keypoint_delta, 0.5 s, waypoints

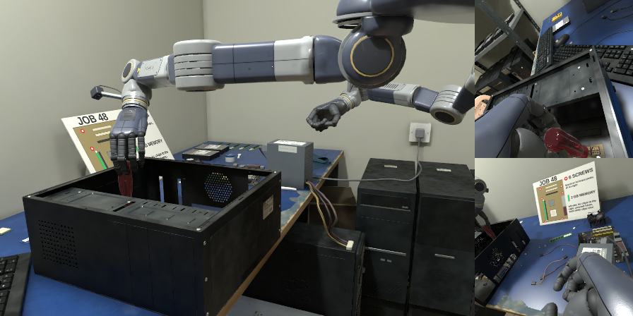R 272 196 1212, -27 56 -78, -92 9 39, 8, tips 18 30 106, 18 64 108, 7 43 74, -10 40 66, -21 40 59. L -265 222 843, 0 100 -2, 4 2 100, 23, tips 15 -28 125, 20 -68 126, 5 -64 125, -13 -59 121, -28 -61 109. Base. Camera 411, 0 24 97, 100 2 0

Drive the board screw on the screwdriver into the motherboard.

R500500500503500498495500502t500499500i500500500m500500500r500500499l499500499 L499499501500500485501500515t502472490i499523492m500506498r500500500l500500500 B500500500
